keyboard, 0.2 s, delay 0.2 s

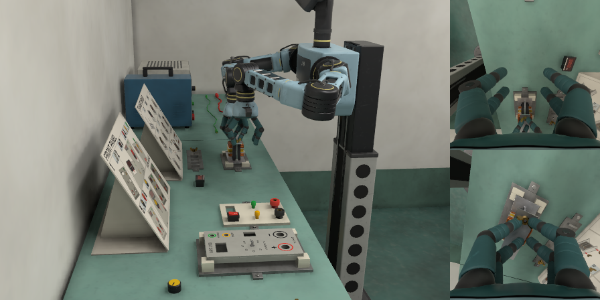R 40 523 1757, 0 100 0, -86 0 -52, 8, tips 18 -12 130, 19 13 130, -19 10 130, -19 -9 129. L 68 474 1555, 0 100 0, -100 0 -9, 55, tips 19 36 131, 19 -35 131, -19 -35 131, -19 36 131. Base. Camera 635, 0 31 95, 100 -1 0

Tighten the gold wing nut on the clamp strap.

R> d3 w1 e8 x8
